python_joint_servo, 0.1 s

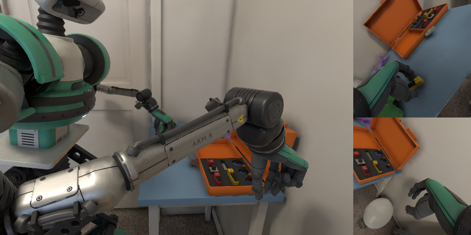R joints 55 61 -42 101 70 -65 4, 564 -272 911, 0 0 -100, 90 44 0, 24, tips 15 27 124, 24 66 125, 7 66 125, -10 41 66, -22 39 60. L joints -34 57 18 136 46 -52 12, 362 281 789, 0 -1 -100, -94 34 0, 29, tips 15 -25 125, 24 -69 125, 7 -69 126, -10 -40 66, -22 -39 60. Torso joints 223. Base. Camera 346 -593 1175, 8 95 -31, 100 -8 3
right.servo_j([0.967, 1.067, -0.728, 1.770, 1.219, -1.141, 0.074])
right.gripper.move(0.024)
right.move_thumb(0.015, 0.027, 0.124)
right.move_index(0.024, 0.066, 0.125)
right.move_middle(0.007, 0.066, 0.125)
right.move_ring(-0.010, 0.041, 0.066)
right.move_little(-0.022, 0.039, 0.060)
left.servo_j([-0.589, 0.986, 0.315, 2.380, 0.798, -0.914, 0.208])
left.gripper.move(0.029)
left.move_thumb(0.015, -0.025, 0.125)
left.move_index(0.024, -0.069, 0.125)
left.move_middle(0.007, -0.069, 0.126)
left.move_ring(-0.010, -0.040, 0.066)
left.move_little(-0.022, -0.039, 0.060)
torso.move(0.223)
base.move(0.000, 0.000, 0.000)

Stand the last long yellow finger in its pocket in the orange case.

right.move_ring(-0.010, 0.041, 0.065)
right.move_little(-0.021, 0.039, 0.060)
left.servo_j([-0.588, 0.985, 0.309, 2.376, 0.794, -0.910, 0.208])
left.move_little(-0.021, -0.039, 0.059)
